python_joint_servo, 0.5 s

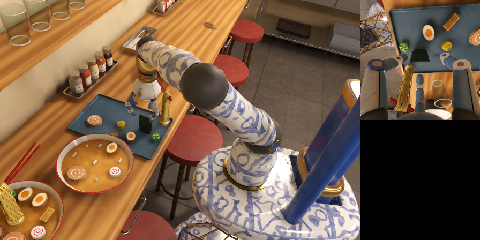R joints -40 44 -85 116 48 67 -17, 417 -152 983, 0 -1 -100, 65 -76 1, 59, tips 0 -38 146, 33 19 146, -32 18 146. Torso joints 533. Base. Camera 324 642 1721, -3 -72 -69, -99 -7 11
arm.servo_j([-0.691, 0.773, -1.483, 2.030, 0.846, 1.177, -0.295])
arm.gripper.move(0.059)
arm.move_thumb(0.000, -0.038, 0.146)
arm.move_index(0.033, 0.019, 0.146)
arm.move_middle(-0.032, 0.018, 0.146)
torso.move(0.533)
base.move(0.000, 0.000, 0.000)

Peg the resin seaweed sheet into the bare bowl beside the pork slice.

arm.servo_j([-0.682, 0.775, -1.461, 2.043, 0.860, 1.155, -0.315])
arm.gripper.move(0.044)
arm.move_thumb(0.000, -0.028, 0.146)
arm.move_index(0.024, 0.014, 0.146)
arm.move_middle(-0.024, 0.014, 0.146)
